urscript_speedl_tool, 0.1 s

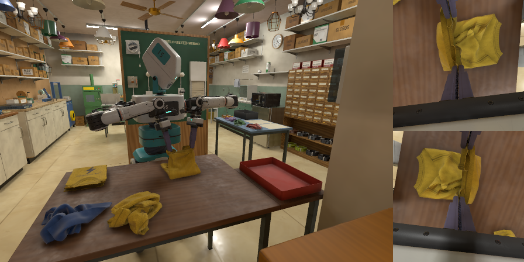R -148 357 1028, 22 98 -1, 43 -10 -90, 3. L -26 357 1087, -12 98 -18, -44 11 89, 4. Base. Camera 1306, 0 24 97, 100 0 0

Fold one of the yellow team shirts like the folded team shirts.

speedl(in_tool([-0.018, -0.115, 0.069, -0.04, -0.01, -0.01]), a=5) # right
rq_move(255) # right
speedl(in_tool([-0.020, 0.127, 0.074, 0.09, 0.04, 0.00]), a=5) # left
rq_move(255) # left
set_base([0.000, 0.000, 0.00])
